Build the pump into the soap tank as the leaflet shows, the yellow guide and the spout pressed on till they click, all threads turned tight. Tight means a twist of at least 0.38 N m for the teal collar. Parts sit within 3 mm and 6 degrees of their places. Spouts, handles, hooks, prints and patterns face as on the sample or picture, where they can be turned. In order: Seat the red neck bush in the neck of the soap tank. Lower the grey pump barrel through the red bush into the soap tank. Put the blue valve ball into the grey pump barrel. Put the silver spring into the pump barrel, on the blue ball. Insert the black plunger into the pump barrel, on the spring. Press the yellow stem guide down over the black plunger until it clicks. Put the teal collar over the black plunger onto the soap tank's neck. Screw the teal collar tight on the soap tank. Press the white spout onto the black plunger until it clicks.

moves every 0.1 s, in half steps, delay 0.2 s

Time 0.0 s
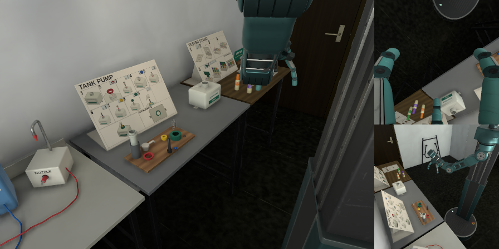C533 R579595465500600500405500532148t500416653i573542653m427542653e547562411

hold
R493500501500498500500t500506500i495497500m505497500
R483502503500496500500t500512500i490494500m510494500
R466506506500492500500t500511500i490494500m510494500
R445508508500486500500t500509500i491495500m509495500
R421510510500480500500t500506500i491495500m509495500
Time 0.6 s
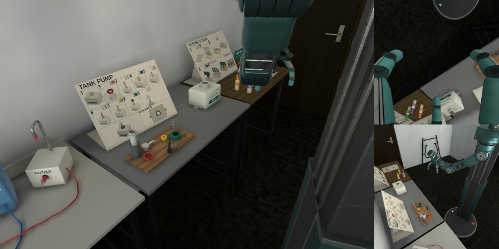C533 R575595465500600500404500529130t500426653i564537653m436537653e545563411

R403512512500474500500t500505500i491495500m509495500
R395514510500472500500t500505500i491495500m509495500
R392514507500474500500t500507500i491495500m509495500
R392512502500474500500t500508500i491495500m509495500
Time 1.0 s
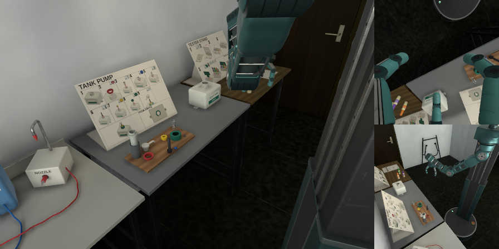C533 R556598468500600500401500511110t500434653i553531653m447531653e534566409

R392512498499472502500t500508500i490494500m510494500
R394512493499472502500t500508500i490494500m510494500
R395512486501472503500t500508500i490494500m510494500
R396514480502472501500t500508500i490494500m510494500
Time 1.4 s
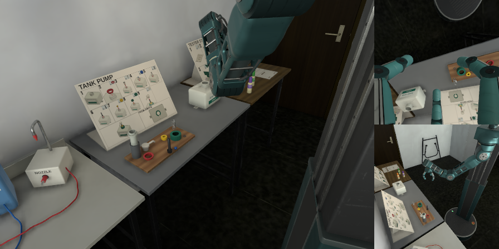C533 R532601467500600500400500490086t500443653i542524653m458524653e523569406

R394514475500472500500t500508500i495497500m505497500
R397512469499472502500t500511500i495497500m505497500
R400512464499472502500t500512500i496498500m504498500
R402512459499472502500t500501499i497498499m503498499
